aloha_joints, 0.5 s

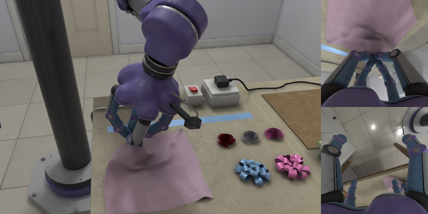R joints 45 -6 66 117 146 22, 709 -204 930, 0 0 -100, -21 98 0, 195, tips 0 -110 179, 109 0 179, 0 109 179, -109 0 179. L joints 45 -4 48 142 134 -64, 660 143 812, -24 -24 -94, 93 -35 -14, 6, tips 0 15 175, 12 0 174, -1 -10 174, -11 2 174. Camera 1118 30 1217, -76 30 -58, 36 93 0
[0.779, -0.076, 0.843, 2.486, 2.344, -1.113, 0.03, 0.000, 0.015, 0.175, 0.012, 0.000, 0.174, -0.001, -0.010, 0.174, -0.011, 0.002, 0.174, 0.792, -0.097, 1.159, 2.045, 2.549, 0.380, 1.00, 0.000, -0.110, 0.179, 0.109, 0.000, 0.179, 0.000, 0.109, 0.179, -0.109, 0.000, 0.179]

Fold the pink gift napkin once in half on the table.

[0.813, -0.056, 0.791, 2.545, 2.324, -1.102, 0.00, 0.000, 0.011, 0.174, 0.006, 0.000, 0.171, 0.000, -0.005, 0.171, -0.007, 0.000, 0.171, 0.792, -0.097, 1.158, 2.045, 2.550, 0.379, 1.00, 0.000, -0.110, 0.179, 0.109, 0.000, 0.179, 0.000, 0.109, 0.179, -0.109, 0.000, 0.179]
